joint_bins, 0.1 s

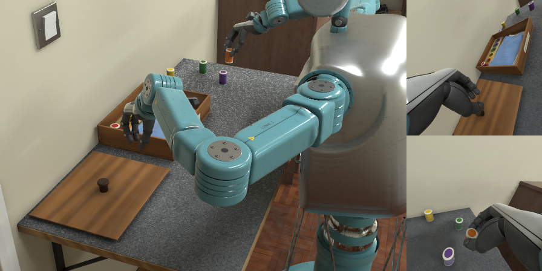R joints 75 94 -75 117 49 -43 99, 525 -452 105, 37 37 -86, 71 -71 0, 22, tips 16 27 124, 21 64 125, 4 64 125. L joints 101 74 -83 124 74 -56 23, 513 264 153, 10 0 -99, -85 51 -9, 18, tips 15 -31 124, 21 -64 125, 4 -64 125. Torso joints 202. Base. Camera -25 1221 845, 31 -79 -53, -93 -37 1

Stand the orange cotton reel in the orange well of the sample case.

130 121 132 132 126 116 133 19 128 128 128 128 128 128 128 128 128 128 128 128 128 128 128 128 50 128 128 128 128 128 128 128 128 128 128 128 128 128
